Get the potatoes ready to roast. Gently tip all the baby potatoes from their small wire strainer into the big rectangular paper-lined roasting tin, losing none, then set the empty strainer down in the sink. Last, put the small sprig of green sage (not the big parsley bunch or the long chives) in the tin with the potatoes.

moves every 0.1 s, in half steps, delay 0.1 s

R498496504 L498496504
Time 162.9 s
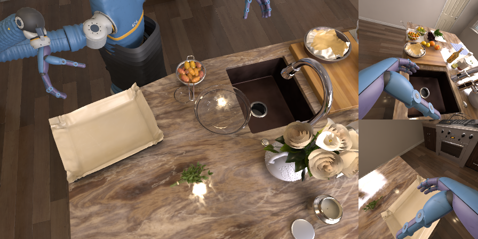C565 R393683380574562473441539429116t515473639i523611642m506611642r489611637e266705435 L578692467518559421415468457116t515527639i523389642m506389642r489388637e563714605

R498492504 L498492504e502506492
R498484505e498482505 L498482505e504516482
R498472505e494470508 L496468505498500499500e504516473
R496462505498500499500e494460508 L496462505e500508471
R496454505e496452505 L498452505e498498471
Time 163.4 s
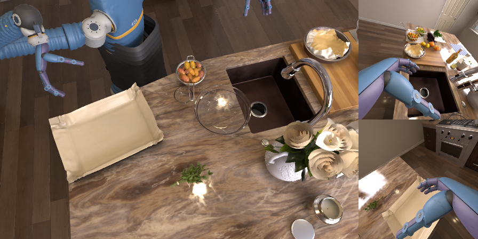C565 R393680380574562473441539429116t515473639i523611642m506611642r489611637e265701437 L578687467518558421415468457116t515527639i523389642m506389642r489388637e563716602

R498446505e497446503 L498446504e495492467
R500448504e500446500 L499448502e494488471
R501456503e498454499 L501458503e494484480
R501460503e497458497 L501462503e494484484
R498456504e497456497 L499460502e494480484
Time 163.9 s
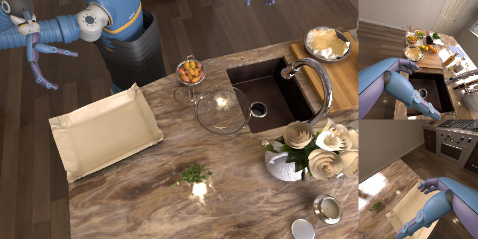C565 R392667380574562473442539429116t515473639i523611642m506611642r489611637e264688438 L577675468518558421415468457116t515527639i523389642m506389642r489388637e562712596

R498454504e496454498 L498454504e494476484
R498458504e499456497 L500458504e494480484
R500456504e499456497 L500458504e495480482
R501456503e499456497 L499462502e494480484
R501458503e499458497 L499462502e493478486
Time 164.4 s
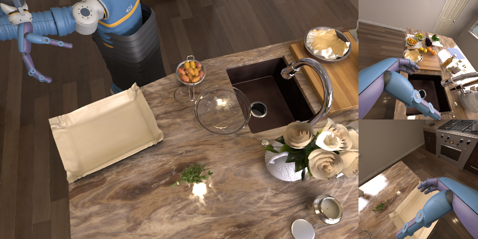C565 R392656380574562473442539429116t515473639i523611642m506611642r489611637e263675438 L577664468518558421415468457116t515527639i523389642m506389642r489388637e561706592

R500462504e499460497 L501462503e493478486
R500458504e499460497 L500458504e495480482
R501458503e500460496 L500460504e493480481
R501462503e500460496 L499464502e494480484
R499460502e499458497 L499462502e493480481
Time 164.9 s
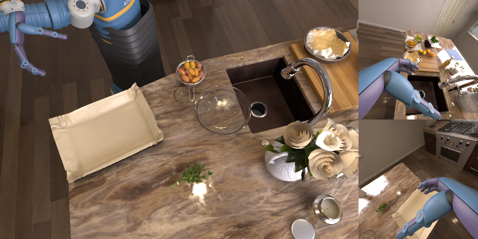C565 R392646380574562473442539429116t515473639i523611642m506611642r489611637e263664438 L578654468518558421415468457116t515527639i523389642m506389642r489388637e559700589

R498456504e499456497 L501458503e492480479
R500454504e499452497 L501456503e493480477
R500452504e501450498 L500454504e491480472
R501456503e501452498 L500460504e490486469
R501464503e498456499 L501466503e491492472
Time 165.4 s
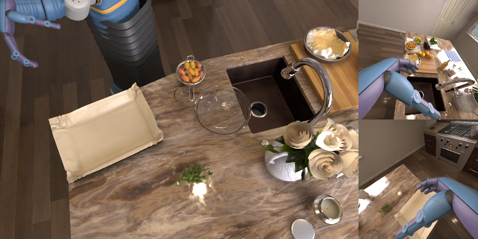C565 R393635380574562473442539429116t515473639i523611642m506611642r489611637e262651439 L578643467518558421415468457116t515527639i523389642m506389642r489388637e557694584

R500474504e497464501 L499476502500500500500e490500469
R500484504500500500500e499480502 L499486502e488514468
L499496502e492518470
hold
hold
